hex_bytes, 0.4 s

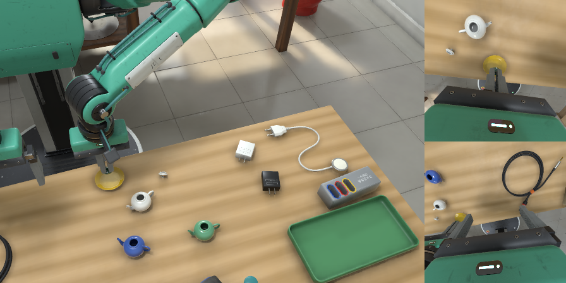R -342 641 419, 0 100 0, -95 0 -30, 110. L -194 743 544, 0 100 1, -95 0 -30, 5. Camera 806, 4 76 64, 100 -6 0

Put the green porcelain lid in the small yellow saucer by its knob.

8047FC80280080080000079F8558C9800800800F40
